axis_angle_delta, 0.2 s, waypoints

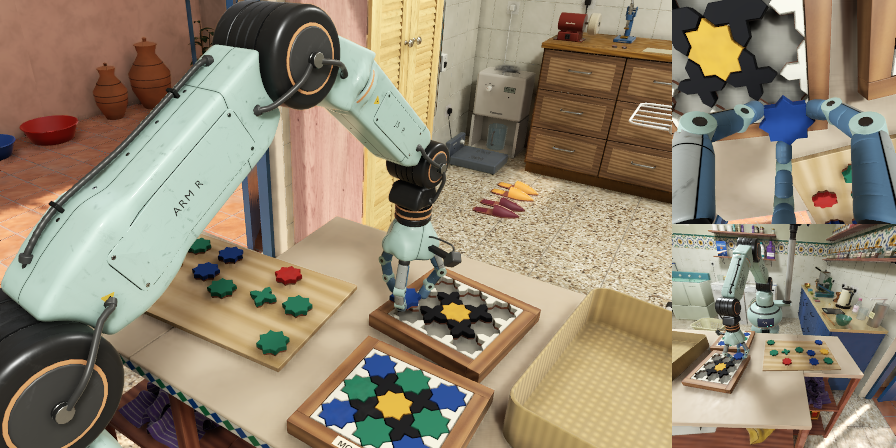R 552 -156 66, 0 1 -100, -56 83 0, 45, tips 0 -30 146, 27 15 147, -26 15 146. Base. Camera -229 -378 641, 80 37 -48, 42 -91 0

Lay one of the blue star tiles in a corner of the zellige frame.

position: 0.0 -1.1 -0.8; rotation: -0.63 0.26 0.73 0.5; gripper: 3.0; thumb: 0.0 0.3 -0.1; index: -0.5 -0.3 -0.1; middle: 0.4 -0.2 -0.1
base: 0.0 0.0 0.0
